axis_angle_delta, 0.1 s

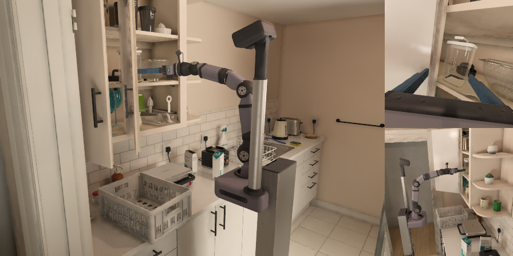R 609 168 772, 87 50 -5, 50 -86 3, 128. Camera -568 1097 782, 65 -73 -21, -74 -67 0

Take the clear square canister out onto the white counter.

position: 2.1 -2.3 1.0; rotation: 0.30 -0.33 -0.89 4.5
